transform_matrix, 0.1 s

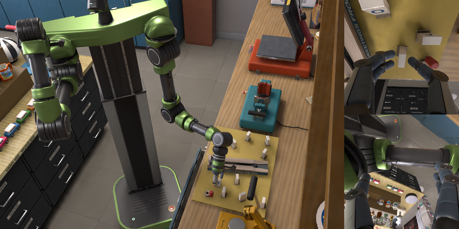R 230 -251 1618, 0 0 -100, 100 0 0, 126, tips 0 -75 146, 12 74 147, -12 74 147. L 458 353 928, 0 0 -100, 80 -60 0, 26, tips 0 21 145, 12 -21 146, -12 -22 146. Base. Camera 1437 -13 2437, -70 12 -70, 26 96 -8
right matrix: 0.000 1.000 -0.002 0.230 1.000 0.000 0.000 -0.251 0.000 -0.002 -1.000 1.618; gripper: 0.126; thumb: 0.000 -0.075 0.146; index: 0.012 0.074 0.147; middle: -0.012 0.074 0.147
left matrix: 0.597 0.802 0.004 0.458 0.802 -0.597 0.002 0.353 0.004 0.002 -1.000 0.928; gripper: 0.026; thumb: 0.000 0.021 0.145; index: 0.012 -0.021 0.146; middle: -0.012 -0.022 0.146
base: 0.000 0.000 0.000

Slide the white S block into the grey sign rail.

right matrix: 0.000 1.000 -0.002 0.230 1.000 0.000 0.001 -0.251 0.001 -0.002 -1.000 1.617
left matrix: 0.597 0.802 0.005 0.458 0.802 -0.597 0.002 0.353 0.005 0.003 -1.000 0.927; gripper: 0.018; thumb: 0.000 0.016 0.145; index: 0.012 -0.016 0.146; middle: -0.012 -0.018 0.146
